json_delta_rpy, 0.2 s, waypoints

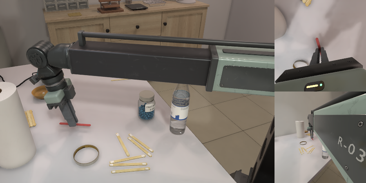R 333 -766 32, -10 18 -98, -91 -42 1, 8. Camera 749 -249 548, -72 -44 -53, -52 85 0

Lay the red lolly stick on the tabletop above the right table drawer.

{"arm": {"position": {"x": 0.0, "y": -0.1, "z": 22.7}, "grip": 0.00}}
